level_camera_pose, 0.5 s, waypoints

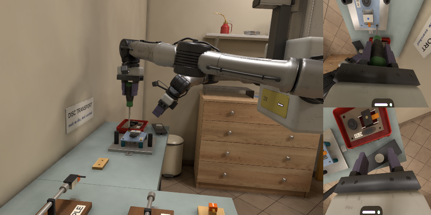R -2 257 1145, -55 82 15, 25 0 97, 50. L -121 144 979, 0 100 -1, -96 1 27, 29. Base. Camera 350, 1 20 98, 100 -5 0
R500564536445582515525500597050 L470536495500600499404501527029 B500500500

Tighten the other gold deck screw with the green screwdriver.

L470537495499600500490500600000
